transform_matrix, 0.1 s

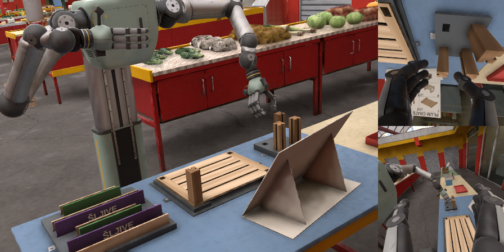R 407 -125 559, 4 100 -8, 100 -4 -8, 126, tips 0 -75 145, 23 74 147, 0 74 147, -23 74 147. L 467 419 162, 49 -6 -87, 7 100 -3, 51, tips 0 36 145, 23 -34 146, 0 -34 146, -23 -34 147. Base. Camera 1643 -779 722, -78 53 -34, 59 80 -10
right matrix: 0.080 0.996 0.038 0.407 0.080 -0.045 0.996 -0.125 0.994 -0.077 -0.083 0.559; gripper: 0.126; thumb: 0.000 -0.075 0.145; index: 0.023 0.074 0.147; middle: 0.000 0.074 0.147; ring: -0.023 0.074 0.147
left matrix: -0.870 0.073 0.489 0.467 0.051 0.997 -0.058 0.419 -0.491 -0.026 -0.871 0.162; gripper: 0.051; thumb: 0.000 0.036 0.145; index: 0.023 -0.034 0.146; middle: 0.000 -0.034 0.146; ring: -0.023 -0.034 0.147
base: 0.000 0.000 0.000

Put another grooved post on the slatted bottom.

right matrix: 0.081 0.996 0.038 0.407 0.081 -0.045 0.996 -0.125 0.993 -0.078 -0.084 0.559
left matrix: -0.866 0.064 0.495 0.453 0.044 0.998 -0.052 0.469 -0.497 -0.023 -0.867 0.161; gripper: 0.052; ring: -0.023 -0.033 0.147
